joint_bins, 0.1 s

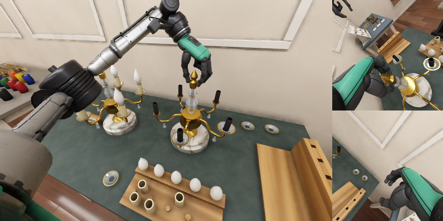R joints 138 61 -94 84 98 -86 13, 542 -330 465, 1 0 -100, 98 20 1, 41, tips 15 19 124, 23 75 125, 6 75 125, -10 40 66, -22 39 60. L joints 95 31 -61 66 109 -96 -58, 564 118 302, 0 1 -100, 14 99 1, 24, tips 15 -27 125, 24 -67 126, 6 -64 124, -10 -41 57, -22 -41 52. Torso joints 221. Base. Head 23 32. Camera 150 34 520, 69 33 -64, 38 -92 -6

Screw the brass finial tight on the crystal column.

128 128 128 128 128 128 128 110 128 128 128 128 128 128 128 128 128 128 128 128 128 128 128 126 139 126 150 113 146 171 73 128 128 128 128 126 128 128 127 128 128 128 128 128 128 128 128 128 128 128 128 128
